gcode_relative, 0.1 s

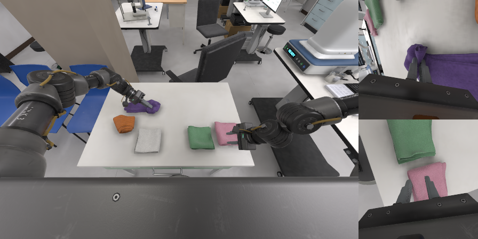R 357 -251 883, 31 31 -90, 94 0 33, 34. L 598 187 829, -17 -70 -69, 29 64 -71, 7. Base. Camera 119 0 1434, 53 0 -85, 0 -100 0

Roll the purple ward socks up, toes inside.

T2 G91 G1 X1.1 Y1.8 Z-0.4 A0.0 B0.0 C0.0 S4.2
